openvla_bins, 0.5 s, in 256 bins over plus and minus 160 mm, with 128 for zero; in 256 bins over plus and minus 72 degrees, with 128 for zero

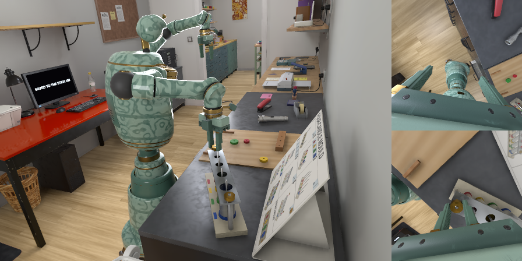R 71 57 971, 8 92 38, 68 23 -70, 28. L 66 -448 1584, 8 92 38, 44 31 -84, 110. Base. Camera 569, -8 -92 -38

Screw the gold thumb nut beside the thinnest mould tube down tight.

128 128 128 136 225 168 0 128 128 128 128 128 128 255 128 128 128
